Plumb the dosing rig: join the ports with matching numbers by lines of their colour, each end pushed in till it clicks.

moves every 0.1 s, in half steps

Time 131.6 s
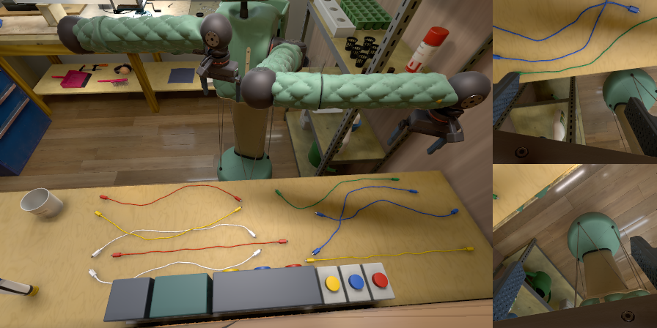C555 R481628413500600500404500529110e362592449 L633637364500600500404500529110e512599392

R500496504 L498496504
R500492504 L498492504
R498480504e500494494 L498480504e498494496
R498464504e498478496 L500464504e498478496
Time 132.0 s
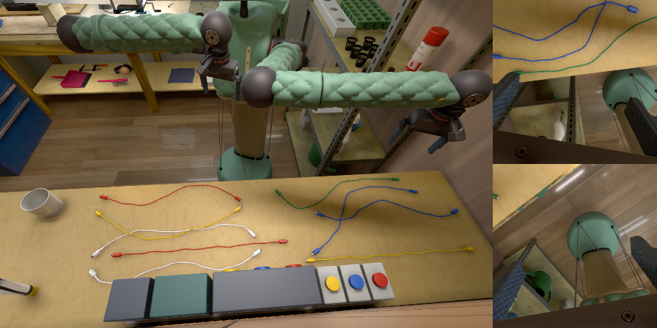C555 R481626412500600500404500529110e362591449 L633635364500600500404500529110e512598392

R498448504e500464496 L500446504e498464498
R500444506e500466496 L498442506e500464498
R500448506e500468494 L498446504e498466498
R498454504e500470494 L498454504e498470496
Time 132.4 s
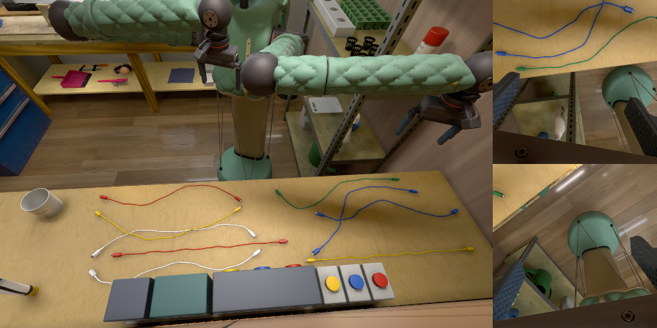C555 R481616413500600500404500529110e362581449 L633625364500600500404500529110e513588392

R498462502e498472494 L500460502e498474496
R498456502e500470494 L498454502e498470496
R498454504e500468494 L498454504e498468496
R498454504e498468494 L498454506e498468496
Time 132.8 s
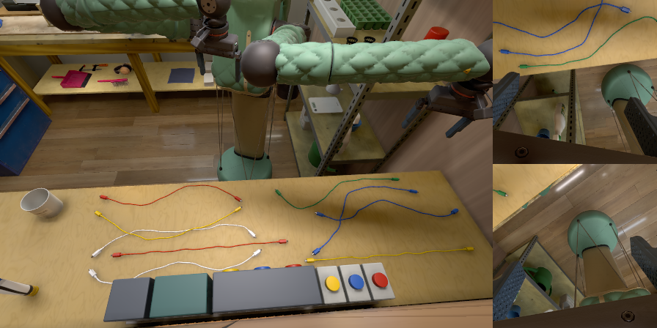C555 R481608413500600500404500529110e362573449 L633617364500600500404500529110e513580392

R498462504e498470494 L500460506e498470496
R500476506e498482494 L500474504e496482496
Le500500494
L498496502
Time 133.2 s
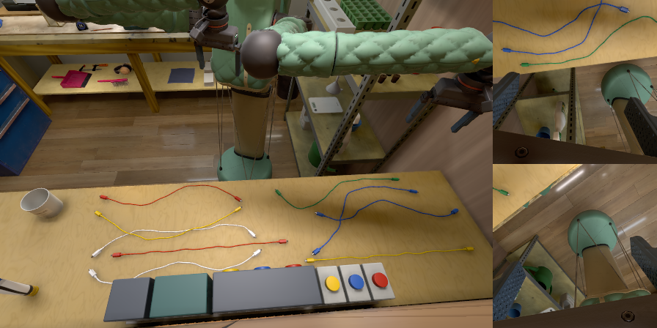C555 R481603413500600500404500529110e362566449 L633612364500600500404500529110e513574392

hold
R498496502
hold
hold
